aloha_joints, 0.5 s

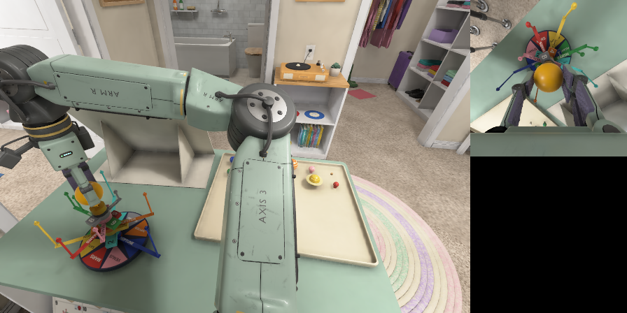R joints 18 115 -75 100 -63 99 -41, 591 286 190, 0 0 -100, 78 63 0, 49. Torso joints 539. Base. Camera 242 -6 532, 79 -6 -61, -7 -100 0
[0.311, 2.000, -1.315, 1.747, -1.098, 1.720, -0.723, 0.40, 0.539, 0.000, 0.000, 0.000]

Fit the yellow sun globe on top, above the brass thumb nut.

[0.312, 1.975, -1.342, 1.771, -1.123, 1.694, -0.717, 0.33, 0.538, 0.000, 0.000, 0.000]
